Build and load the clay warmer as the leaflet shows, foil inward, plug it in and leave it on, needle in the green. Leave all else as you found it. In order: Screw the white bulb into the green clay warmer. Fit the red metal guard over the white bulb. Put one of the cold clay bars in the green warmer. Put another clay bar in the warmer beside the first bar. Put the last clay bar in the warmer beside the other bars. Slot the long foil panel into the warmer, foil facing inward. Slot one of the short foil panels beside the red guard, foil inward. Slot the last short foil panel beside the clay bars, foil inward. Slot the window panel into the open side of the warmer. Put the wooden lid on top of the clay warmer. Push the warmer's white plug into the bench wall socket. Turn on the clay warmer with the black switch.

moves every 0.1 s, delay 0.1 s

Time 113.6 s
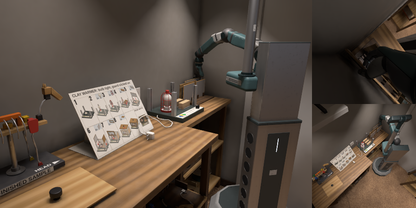C515 R582583755447578534568563461009t514534624i522556601m505560607e623490671

R499499500t501502501
Rt504507500
Rt506509499
R500501500500500500500t504507499
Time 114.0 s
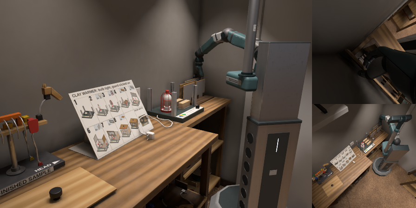C515 R582583755447578534568563461006t516537624i522557601m505560607e623489671

Rt500501500
Rt497496500
Rt494492501
Rt496494500
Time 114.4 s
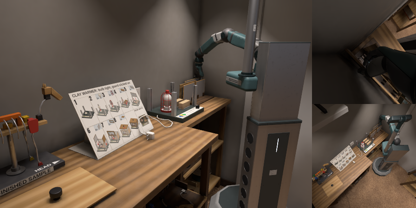C515 R581583755447578534568563461005t517539624i522557601m505560607e623489671

R500500499t499498500
R498499495t502501500
R495499490t502502500
R492499486
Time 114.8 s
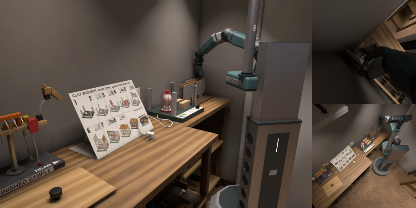C515 R581583753447578534567563461008t515536624i522557601m505560607e622488670

R489499484t500501500
R488500483
R488500483
R491500487
